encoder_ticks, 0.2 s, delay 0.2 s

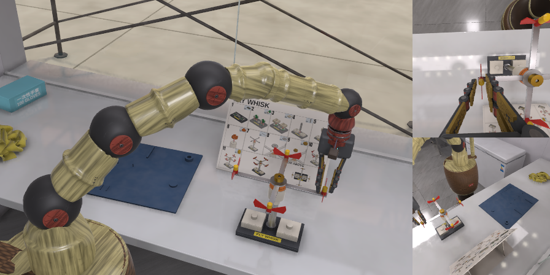R joints 47 44 14 53 0 69 -50, 553 -569 249, -1 0 -100, -5 100 0, 24. Torso joints 261. Base. Camera -560 -587 1094, 78 29 -55, 37 -93 4
2587,2545,2204,2656,2043,2833,1479,24,261,0,0,2048

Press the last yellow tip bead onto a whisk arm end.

2587,2537,2192,2649,2043,2861,1478,64,262,0,0,2048
